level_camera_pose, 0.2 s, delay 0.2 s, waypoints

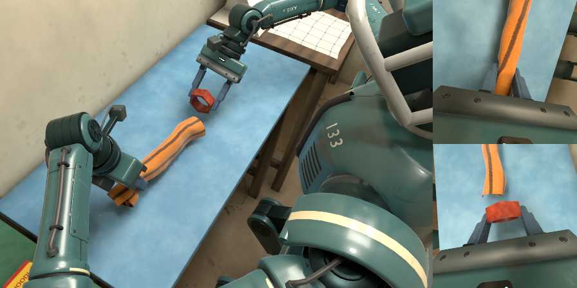R 19 584 619, -40 79 -47, -87 -16 46, 55. L -115 591 376, 29 93 24, 86 -15 -49, 27. Base. Camera 654, 7 77 63, 100 -8 0
R505646405460579453413484546055 L471648344529593524586485451027 B500500500

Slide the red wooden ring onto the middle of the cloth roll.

R506646403459576450415487550045 L471648344528593524586486451020
